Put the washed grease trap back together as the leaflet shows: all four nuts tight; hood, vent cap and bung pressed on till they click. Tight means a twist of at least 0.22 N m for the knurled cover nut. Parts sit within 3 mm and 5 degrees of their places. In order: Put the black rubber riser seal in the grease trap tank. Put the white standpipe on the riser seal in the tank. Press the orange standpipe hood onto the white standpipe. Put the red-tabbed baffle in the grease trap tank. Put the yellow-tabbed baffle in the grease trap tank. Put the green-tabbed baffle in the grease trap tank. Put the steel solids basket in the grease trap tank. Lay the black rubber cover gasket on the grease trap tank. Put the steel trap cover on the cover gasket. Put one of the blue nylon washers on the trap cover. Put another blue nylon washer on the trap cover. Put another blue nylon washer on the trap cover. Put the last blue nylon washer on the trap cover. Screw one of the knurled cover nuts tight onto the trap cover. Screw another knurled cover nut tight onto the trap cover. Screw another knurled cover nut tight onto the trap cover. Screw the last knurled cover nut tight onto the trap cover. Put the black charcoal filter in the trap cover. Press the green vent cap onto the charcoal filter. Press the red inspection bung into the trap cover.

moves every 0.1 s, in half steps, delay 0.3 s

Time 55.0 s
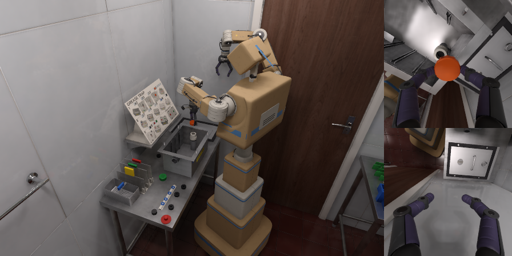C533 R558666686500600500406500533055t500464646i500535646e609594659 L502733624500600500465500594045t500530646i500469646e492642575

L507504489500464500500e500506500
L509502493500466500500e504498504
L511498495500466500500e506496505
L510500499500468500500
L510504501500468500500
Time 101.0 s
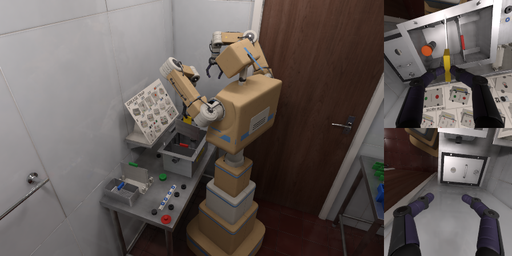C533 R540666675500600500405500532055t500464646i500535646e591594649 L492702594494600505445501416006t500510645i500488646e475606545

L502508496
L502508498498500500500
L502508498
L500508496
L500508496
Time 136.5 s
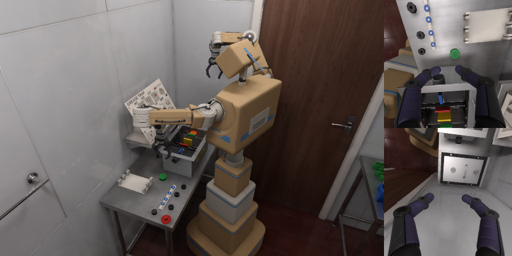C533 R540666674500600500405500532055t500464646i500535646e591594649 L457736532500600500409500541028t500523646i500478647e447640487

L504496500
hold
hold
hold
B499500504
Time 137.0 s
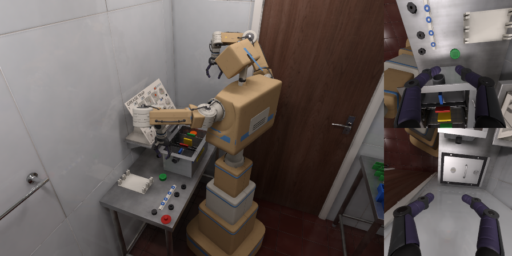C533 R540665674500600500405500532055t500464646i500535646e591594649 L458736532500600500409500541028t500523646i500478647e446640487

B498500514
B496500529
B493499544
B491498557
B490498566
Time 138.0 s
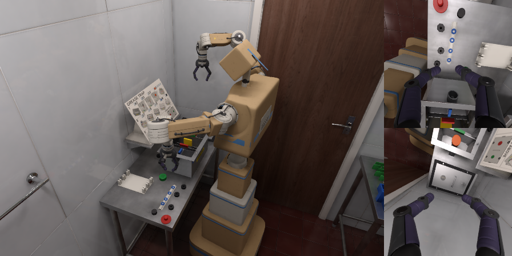C533 R512665658500600500400500504055t500464646i500535646e569594648 L472736499500600500401500515028t500523646i500478647e474640453

B494499540
B496500525
hold
hold
hold
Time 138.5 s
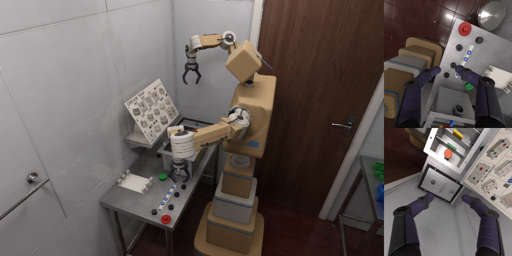C533 R497666644500600500401500486055t500464646i500535646e555594644 L486736481500600500400500497028t500523646i500478647e496640435

hold
hold
R511508511500494500500t500502500i500498500
R518522526500488500500t500504500i500497500
R523554536500482500500t500509498i500488498
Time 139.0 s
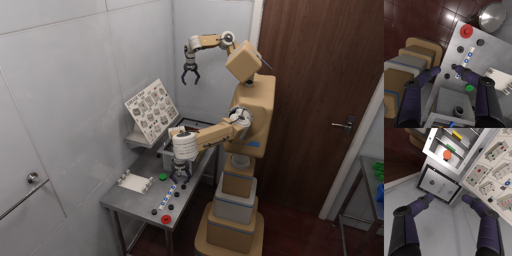C533 R497665644500600500401500486055t500464646i500535646e555594644 L486736481500600500400500497028t500523646i500478647e496640435

R528582541500478500500t500504500i500496500
R531598539500474500500t500504500i500496500
R533600537500470502500t500503501i500497501e510558569
R533600531500468502500t500504501e508566567
R535602531500466502500t500511497i500483496e507568559
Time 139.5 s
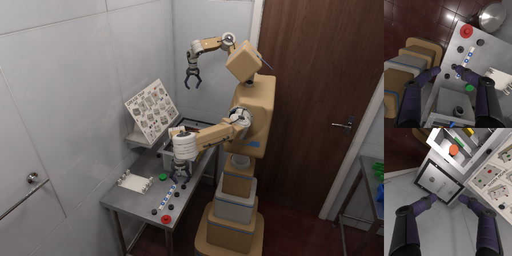C533 R503684653500600500405500468041t500471646i500529646e558601657 L486736481500600500400500497028t500523646i500478647e496640435

R533600529500464500500t500501500i500498500e505568551
R532602527500462500500i500501501e506574547
R526602522500464502500e500582540
R518602518500464502500e495582530
R507606511502466500500e482582516
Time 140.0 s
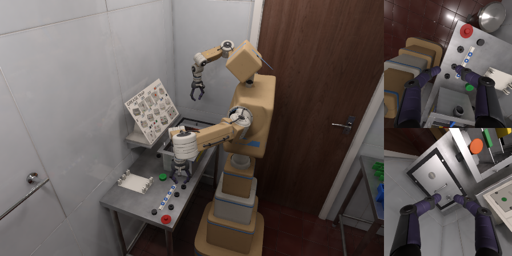C533 R510709661500600500419500442029t500476645i500521646e560619672 L486736481500600500400500497028t500523646i500478647e496640435

R498608504502466500500e470576501
R484606495500468502500e463576491
R473600489500472502500e456574480
R467602485500474502500e447570469
R465602483502474502500
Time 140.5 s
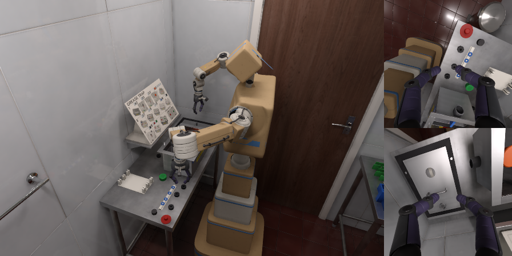C533 R511737663501600499441500420034t500474646i500524647e556639676 L486736481500600500400500497028t500523646i500478647e496640435

R465600483502476502500
R469592485500480502500
R481570490500486504500
R491548493
R498524496502496502500
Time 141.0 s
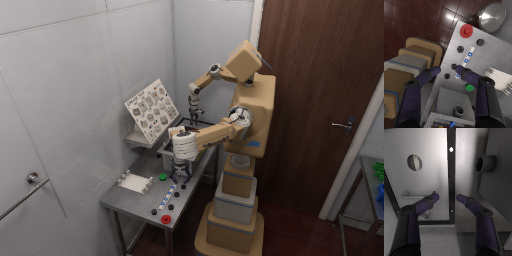C533 R502764659502600499460500408034t500474646i500524647e543658665 L486736481500600500400500497028t500523646i500478647e496640435

R500506500
R500496500500500502500
hold
hold
hold
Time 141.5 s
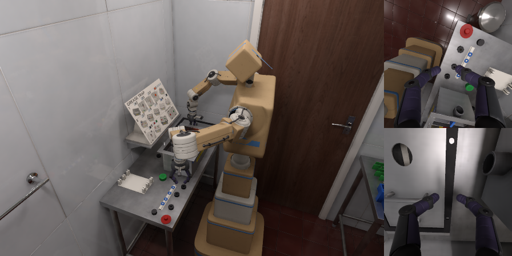C533 R501771659500600500463500407034t500474646i500524647e541663662 L486736481500600500400500497028t500523646i500478647e496640435

hold
R500496498
hold
R500496498
hold
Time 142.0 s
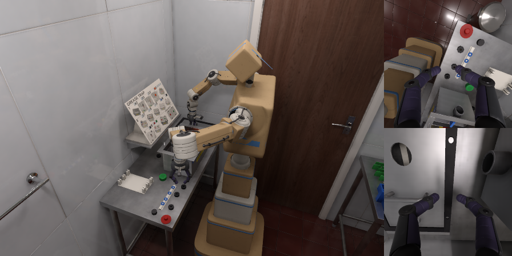C533 R501771658500600500463500407034t500474646i500524647e541663662 L486736481500600500400500497028t500523646i500478647e496640435

hold
R502516500
R502536498
R502546498
R502542498
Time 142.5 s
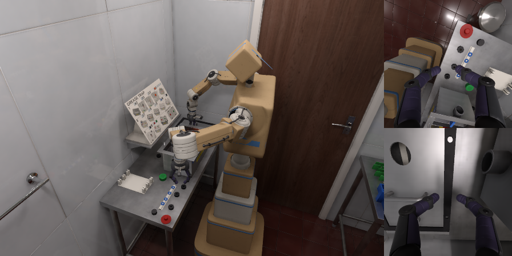C533 R500772658500600500463500407034t500474646i500524647e541664661 L486736481500600500400500497028t500523646i500478647e496640435

R504534500
R504526500
R502512500
R502502500
hold
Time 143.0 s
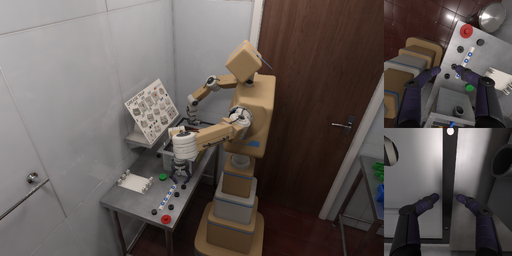C533 R500783658500600499463500407034t500474646i500524647e540673656 L486736481500600500400500497028t500523646i500478647e496640435

hold
Rt500505500i500495500
hold
Ri500495500
Rt500505500i500495500
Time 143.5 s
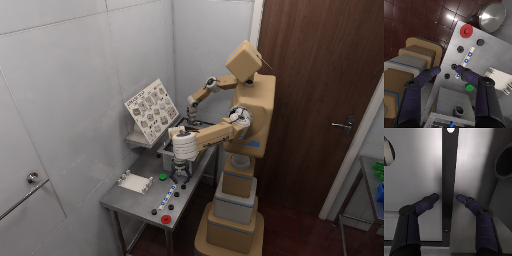C533 R500783658500600500463500407033t500475646i500524647e539673656 L486736481500600500400500497028t500523646i500478647e496640435

Rt500505500i500495500
Ri500495500
Rt500505500i500495500
Rt500504499i500494498
Rt500505498i500491496
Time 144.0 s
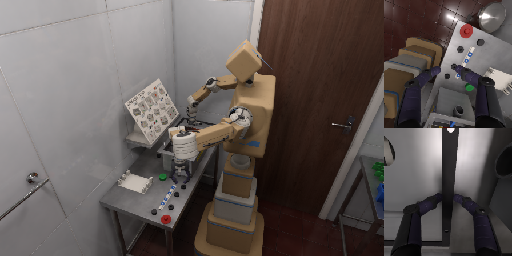C533 R500783658500600500463500407018t500483646i500517647e539673656 L486736481500600500400500497028t500523646i500478647e496640435

Rt500506498i500489496
Ri500491497
R504500500t500505499i500492498
Rt500504499i500491497
Rt500505498i500490496
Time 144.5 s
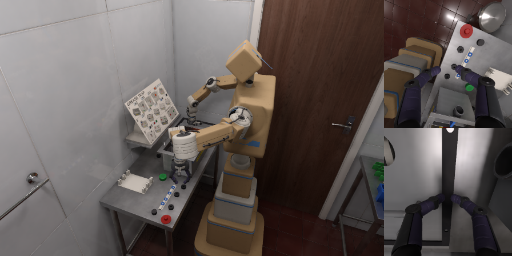C533 R500783658500600500463500407009t500487645i500513646e539673656 L486736481500600500400500497028t500523646i500478647e496640435

R504500500t500506497i500488495
Rt500507497i500487495
Rt500508497i500486494
Ri500485493
Rt500510496i500484493
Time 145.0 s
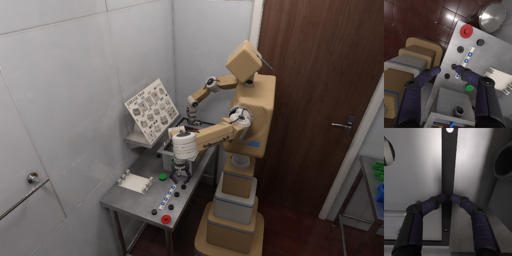C533 R500783658500600500463500407008t500488645i500512646e539673655 L486736481500600500400500497028t500523646i500478647e496640435

R504498500i500482492
Rt500511495i500481491
hold
R504496500t500513494i500479490
Rt500514494i500478489e504508498
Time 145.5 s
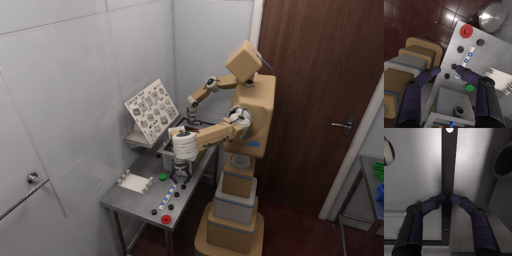C533 R500783658500600500463500407008t500488645i500512646e539673656 L486736481500600500400500497028t500523646i500478647e496640435

R504494500t500515493i500477488
R504494500i500476487
Rt500516492i500475486
R502494500t500517491i500474485
R502494500t500518491i500473485
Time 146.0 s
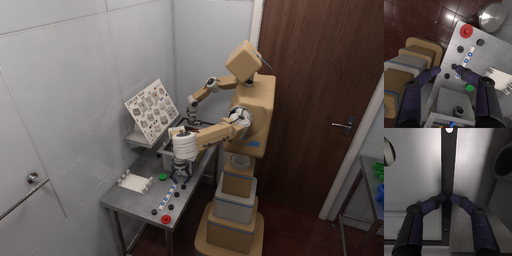C533 R500783658500600500463500407008t500487645i500512646e540673656 L486736481500600500400500497028t500523646i500478647e496640435

R502492500t500519490i500472484
R502492498i500471483
R502492498t500520489i500470482
R504492500
R504490500
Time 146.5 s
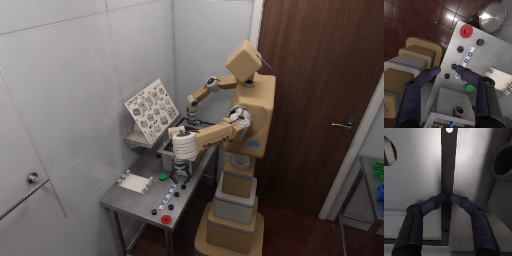C533 R500782658500600500463500407008t500487645i500511646e540673657 L486736481500600500400500497028t500523646i500478647e496640435

R504490500
R502490500
R502488500
R502486500
R504484500
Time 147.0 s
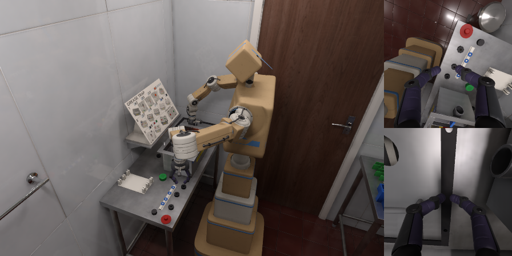C533 R500781658500600499463499407008t500487645i500511645e541672658 L486736481500600500400500497028t500523646i500478647e496640435

R504482500
R504478500502500498500
R502476498
R502472498
R504468500
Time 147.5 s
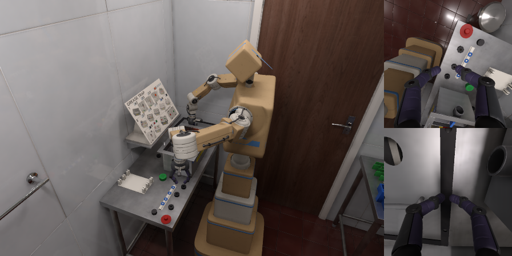C533 R500777658500600500463500407008t500486646i500510644e541669660 L486736481500600500400500497028t500523646i500478647e496640435

R502464500
R504462500
R502466500
R504472500
R502482498
